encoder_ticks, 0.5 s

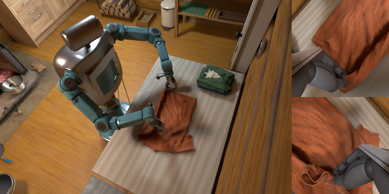R joints 53 14 -36 77 34 -95 23, 547 -144 55, -42 -1 -91, 90 16 -41, 0, tips 14 38 125, 22 49 125, 4 49 124. L joints 71 40 -79 94 61 -74 49, 496 182 42, -40 0 -92, -91 11 39, 0, tips 14 -37 125, 22 -51 126, 3 -51 125. Torso joints 303. Base. Camera 846 -587 1223, -33 45 -83, 89 44 -11
2650,2212,1643,2919,2433,966,2305,0,14,38,125,22,49,125,4,49,124,2855,2504,1150,3122,2738,1203,2611,0,14,-37,125,22,-51,126,3,-51,125,303,0,0,2048

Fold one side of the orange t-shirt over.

2676,2189,1641,2826,2433,1000,2279,0,20,77,104,17,24,111,5,40,118,2856,2488,1153,3081,2761,1202,2584,0,20,-77,104,18,-25,113,5,-40,119,303,0,0,2048
